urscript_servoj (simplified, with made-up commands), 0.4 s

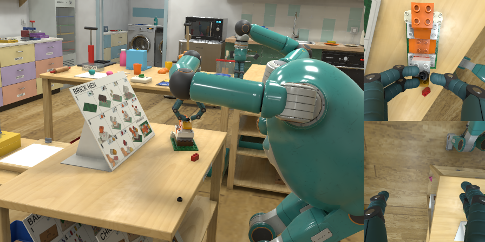R joints 129 145 -72 130 117 -108 -72, 248 -462 944, 0 1 -100, 0 100 1, 126, tips 0 -75 146, 12 74 147, -12 74 147. L joints 125 21 -69 87 -88 96 -72, 431 -129 832, 0 -2 -100, -97 -24 0, 16, tips 0 18 129, 12 -16 130, -12 -15 130. Torso joints 309. Base. Camera 286 1335 1251, 11 -95 -28, -99 -13 5
right: servoj([2.2565, 2.5240, -1.2595, 2.2641, 2.0504, -1.8778, -1.2548])
right: rq_move(0)
right: set_thumb([0.000, -0.075, 0.146])
right: set_index([0.012, 0.074, 0.147])
right: set_middle([-0.012, 0.074, 0.147])
left: servoj([2.1818, 0.3701, -1.2036, 1.5235, -1.5348, 1.6737, -1.2651])
left: rq_move(223)
left: set_thumb([0.000, 0.018, 0.129])
left: set_index([0.012, -0.016, 0.130])
left: set_middle([-0.012, -0.015, 0.130])
set_torso([0.309])
set_base([0.000, 0.000, 0.0000])

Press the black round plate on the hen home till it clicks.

left: servoj([2.1873, 0.3646, -1.2040, 1.5251, -1.5288, 1.6820, -1.2557])
left: rq_move(222)
left: set_middle([-0.012, -0.016, 0.130])
set_base([0.000, 0.000, -0.0001])
